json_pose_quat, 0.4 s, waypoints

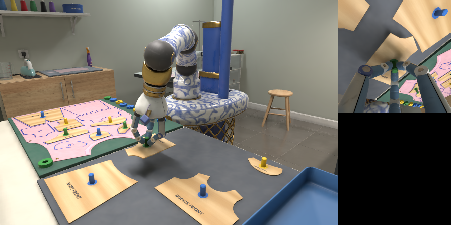R 557 344 97, 4 -26 -97, 23 -94 26, 9, tips 0 -13 146, 11 6 146, -11 6 146. Base. Camera 905 871 386, -60 -73 -32, -76 64 -3
{"arm": {"position": [0.557, 0.344, 0.097], "rotation": [0.130, 0.985, 0.115, 0.003], "gripper": 0.009, "thumb": [0.000, -0.013, 0.146], "index": [0.011, 0.006, 0.146], "middle": [-0.011, 0.006, 0.146]}, "base": [0.000, 0.000, 0.000]}

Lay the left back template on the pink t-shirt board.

{"arm": {"position": [0.606, 0.207, 0.104], "rotation": [0.133, 0.945, 0.299, 0.021], "gripper": 0.000, "thumb": [0.000, -0.007, 0.142], "index": [0.003, 0.001, 0.141], "middle": [-0.002, 0.002, 0.142]}}
